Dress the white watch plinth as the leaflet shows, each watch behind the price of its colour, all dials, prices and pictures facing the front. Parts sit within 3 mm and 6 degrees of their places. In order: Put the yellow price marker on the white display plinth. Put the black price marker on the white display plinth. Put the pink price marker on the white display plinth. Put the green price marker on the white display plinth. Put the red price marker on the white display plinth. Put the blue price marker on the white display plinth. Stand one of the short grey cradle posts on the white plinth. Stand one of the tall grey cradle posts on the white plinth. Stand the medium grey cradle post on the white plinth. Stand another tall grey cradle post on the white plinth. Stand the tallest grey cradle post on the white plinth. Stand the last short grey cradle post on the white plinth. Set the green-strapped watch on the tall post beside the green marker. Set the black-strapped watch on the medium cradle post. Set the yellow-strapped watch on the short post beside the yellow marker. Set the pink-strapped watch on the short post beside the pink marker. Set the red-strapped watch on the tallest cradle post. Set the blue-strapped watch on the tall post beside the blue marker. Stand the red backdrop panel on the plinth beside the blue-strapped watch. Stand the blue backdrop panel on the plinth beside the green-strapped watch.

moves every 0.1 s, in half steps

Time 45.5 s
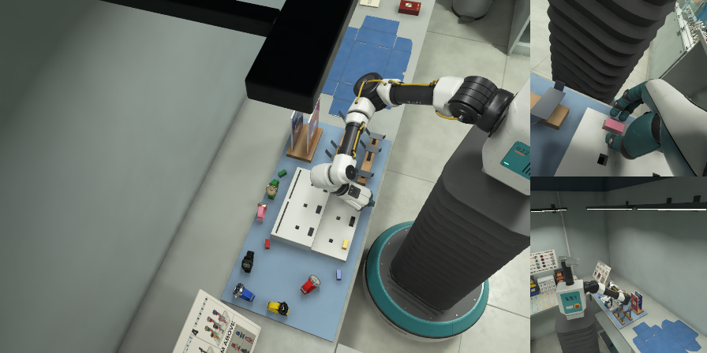C561 R555837411513597521591497459027t515526624i524568626m506568625r490542558l478541553e566775473

R502496499r500499504l500499504
R499484498503504500500r499501504l500500503
R496470498507508502500r500500502l500500502
R487466498512516505500r500500502
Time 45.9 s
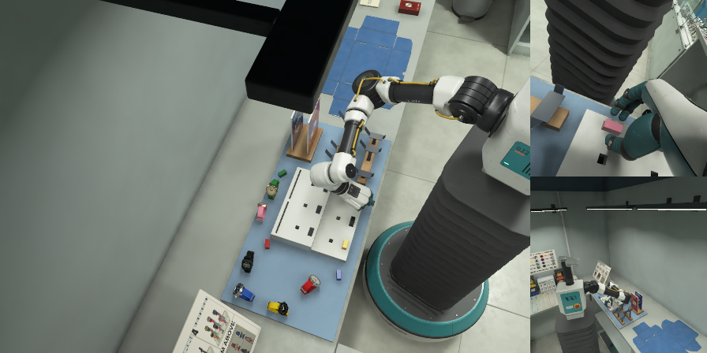C561 R555835411513597522590498456028t515525624i524568626m506568625r490542564l478540557e564771474

R482472497518524508500
R477480498521532509500r500499501l500500501
R473484499525536510500r500499501
R467484502527542513500
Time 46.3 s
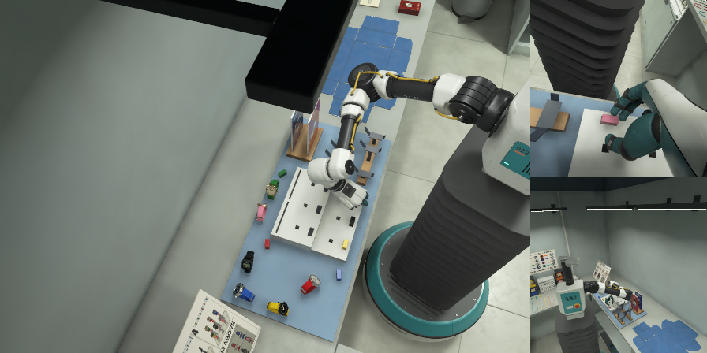C561 R550830412513593534579511439028t515525624i524568626m506568625r490541565l478540559e560765475

R460484503530548516500r500500501
R456486504533554517500l501499501
R453490504534558518500
R453490506533558519500
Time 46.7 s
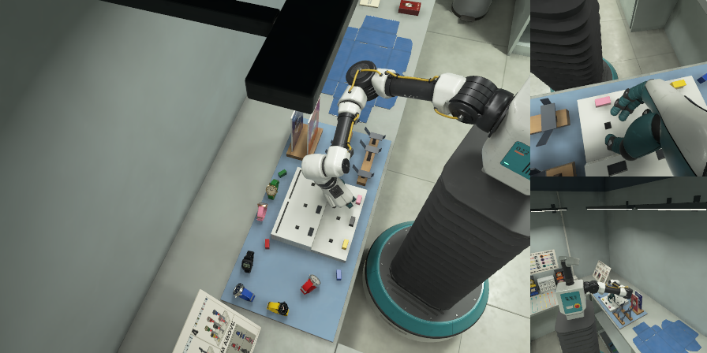C561 R541828413518585549549535420028t515525624i524568626m506568625r490540566l479539560e558763474

R453490509531558521500
R454492511531558521500
R455494512528558521500
R456494514527558522500
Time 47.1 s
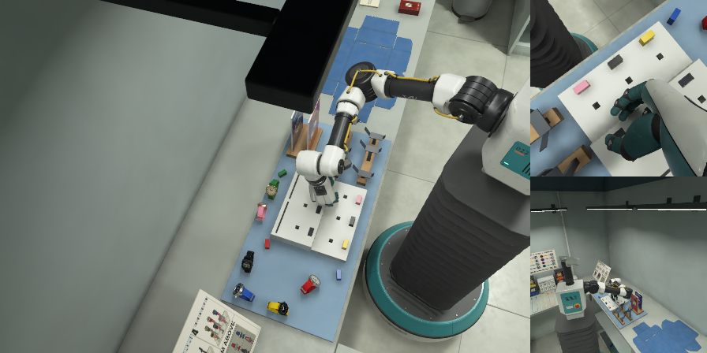C561 R532826416530577557508558419028t515525624i524568626m506568625r490541566l479539560e558762473

R455492515527560522500
R455496515525562523500
R455496518524560524500
R459498520522558523500
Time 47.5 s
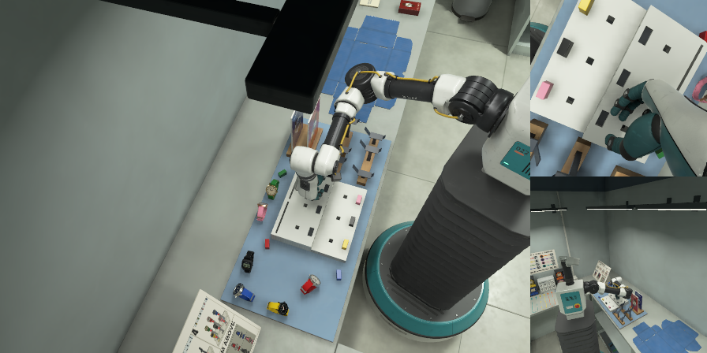C561 R522825420542572555465569437028t515525624i524568626m506568625r490541566l479539560e558763473

R459498520521560524500
R460498521521560527500
R460496524519560528500
R463498524518560527500
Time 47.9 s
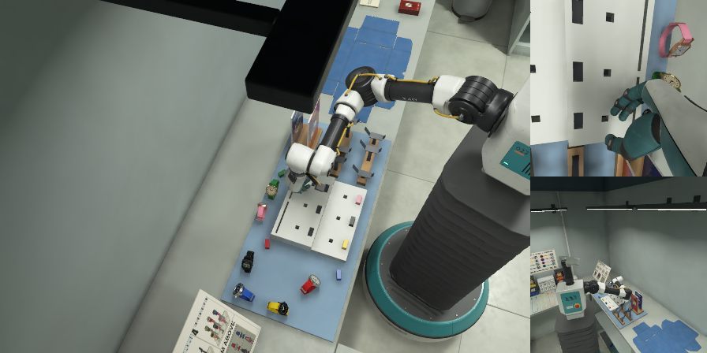C561 R515826424551573546435567465028t515525624i524568626m506568625r490541566l479539560e558766472

R463500527516560528500
R464502526516560531500
R465502527516558531500
R467502526515558532500
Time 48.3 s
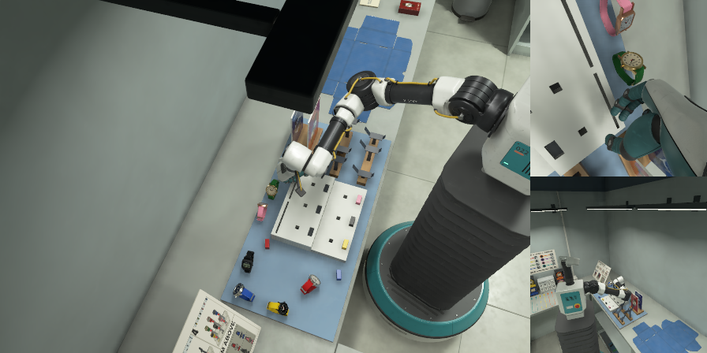C561 R505827430552580530415551511028t515525624i524568626m506568625r490541566l479539560e559770470

R468504527513558534500
R472506529510558533500
R472508529512558535500
R474510531512556535500
